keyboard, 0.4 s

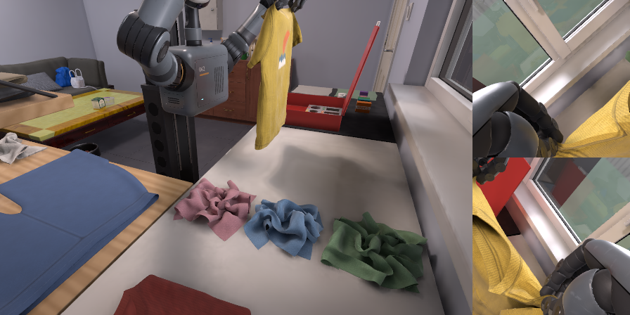R 93 -41 760, -1 100 1, 99 1 12, 0, tips 18 46 120, 25 60 125, 6 60 125, -13 53 121. L 181 -42 975, -1 100 1, -88 -1 48, 0, tips 15 -49 119, 24 -56 124, 6 -58 125, -13 -51 121. Base. Camera 1199, 0 47 88, 100 0 0

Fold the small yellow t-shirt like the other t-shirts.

-
